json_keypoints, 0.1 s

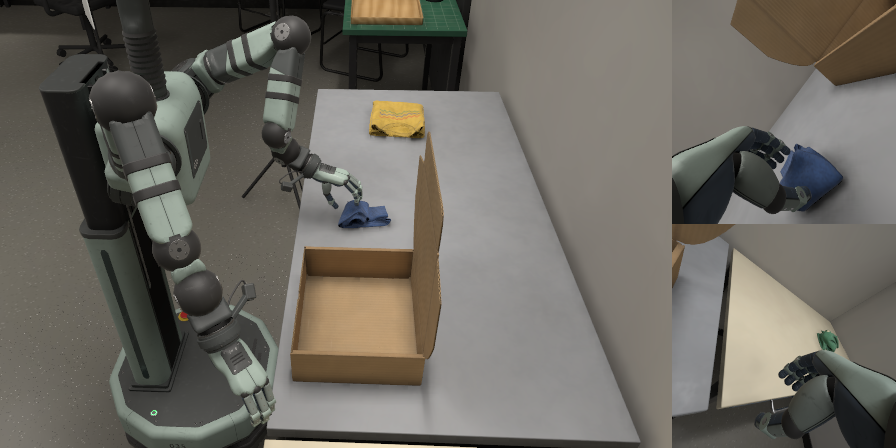R 336 -583 920, 0 1 -100, 69 -72 0, 50, tips 13 8 104, 17 70 105, 3 71 105, -11 71 102. L 466 54 839, 35 -5 -93, -92 14 -36, 44, tips 13 -11 104, 18 -68 105, 3 -68 105, -11 -68 102. Base. Camera 488 -1108 1702, -3 78 -63, 100 4 0
{"right": {"points": [335.9, -583.4, 1040.4, 311.9, -557.5, 920.5, 359.8, -607.9, 920.2], "thumb": [13.0, 8.2, 104.1], "index": [17.4, 70.2, 105.3], "middle": [3.1, 70.7, 105.5], "ring": [-10.5, 71.1, 101.9]}, "left": {"points": [423.4, 60.0, 950.6, 436.4, 58.1, 827.1, 495.5, 49.0, 850.1], "thumb": [12.6, -11.3, 104.1], "index": [18.1, -68.0, 105.1], "middle": [3.1, -67.9, 105.2], "ring": [-10.9, -68.3, 102.3]}, "base": [0.0, 0.0, 0.000]}

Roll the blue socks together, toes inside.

{"right": {"points": [336.0, -583.4, 1040.3, 312.0, -557.5, 920.5, 360.0, -607.9, 920.2], "thumb": [13.0, 8.8, 104.1], "index": [17.7, 69.5, 105.5], "middle": [3.2, 70.2, 105.4], "ring": [-10.8, 71.5, 102.3]}, "left": {"points": [417.6, 59.0, 942.6, 429.2, 57.1, 818.1, 493.6, 45.7, 844.2], "thumb": [12.6, -7.5, 104.1], "index": [18.0, -70.5, 105.0], "middle": [3.2, -70.5, 105.2], "ring": [-10.9, -70.8, 102.3]}}
